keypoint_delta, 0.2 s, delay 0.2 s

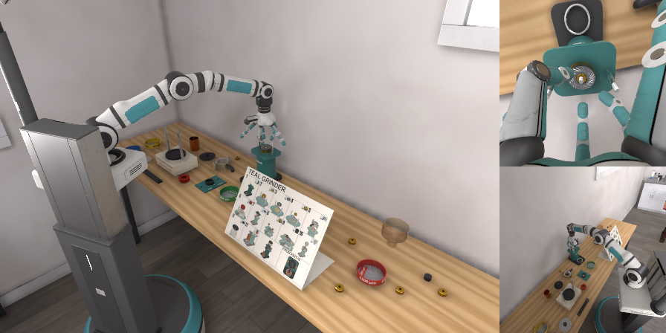R 46 761 1546, 1 100 0, 43 0 90, 52, tips 0 -33 146, 112 -36 130, 20 28 146, -20 28 146, -112 -36 130. Base. Camera 983, -2 51 86, 100 4 0

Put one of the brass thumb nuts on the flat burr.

R457460532505500510496501491t500505500i501500500m497495500r503496500l499499499 B500500500
